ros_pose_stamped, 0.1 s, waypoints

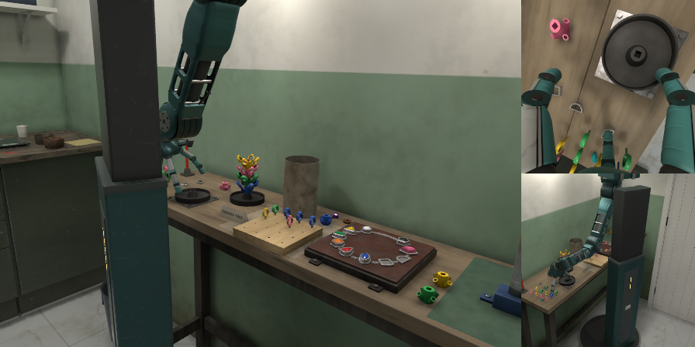R 85 400 891, 31 -8 -95, -94 -21 -28, 148, tips 0 -84 153, 73 42 152, -73 42 153. Base. Camera -209 -783 1254, 43 86 -27, 90 -44 3
pose: {position: {x: 0.0854, y: 0.4003, z: 0.8906}, orientation: {x: -0.764, y: 0.625, z: -0.147, w: 0.066}}
gripper: {position: 0.1478}
thumb: {thumb_x: 0.0000, thumb_y: -0.0837, thumb_z: 0.1528}
index: {index_x: 0.0730, index_y: 0.0422, index_z: 0.1522}
middle: {middle_x: -0.0729, middle_y: 0.0421, middle_z: 0.1526}
base: {forward: 0.0000, left: 0.0000, turn_left: 0.000}

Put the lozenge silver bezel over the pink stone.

pose: {position: {x: 0.0812, y: 0.3801, z: 0.8906}, orientation: {x: -0.764, y: 0.626, z: -0.146, w: 0.066}}
thumb: {thumb_x: 0.0000, thumb_y: -0.0840, thumb_z: 0.1529}
index: {index_x: 0.0727, index_y: 0.0417, index_z: 0.1520}
middle: {middle_x: -0.0726, middle_y: 0.0418, middle_z: 0.1527}
